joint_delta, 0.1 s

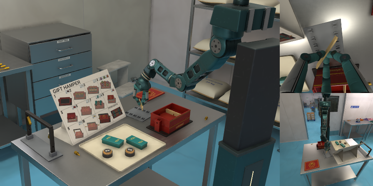R joints 0 37 62 37 -82 112, 607 63 81, 2 0 -100, -38 -93 -1, 0, tips 0 -11 153, 6 3 151, -5 3 152. Torso joints 786. Base. Camera -916 1076 936, 77 -50 -40, -53 -84 4

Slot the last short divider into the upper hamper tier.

R505512482516455445528t501528482i472484475m526483477
